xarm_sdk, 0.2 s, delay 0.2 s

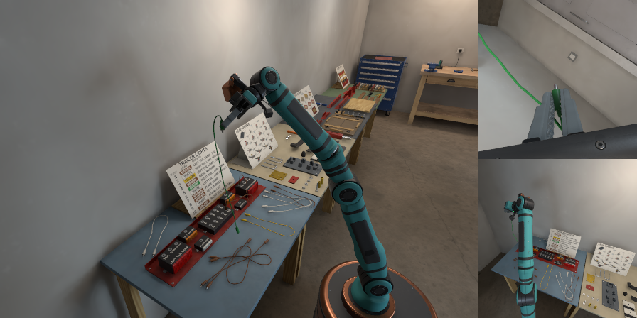R 780 59 1513, 64 62 -45, -29 74 61, 10. Base. Camera 760 895 1859, -3 -87 -49, -100 4 -1
arm.set_servo_cartesian([780.2, 58.9, 1512.7, 126.4, 40.6, 159.8])
arm.set_gripper_position(80)
base.move(0.0, 0.0, 0.0)

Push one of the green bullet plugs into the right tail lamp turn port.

arm.set_servo_cartesian([781.0, 58.1, 1525.3, 123.2, 39.8, 157.7])
arm.set_gripper_position(0)
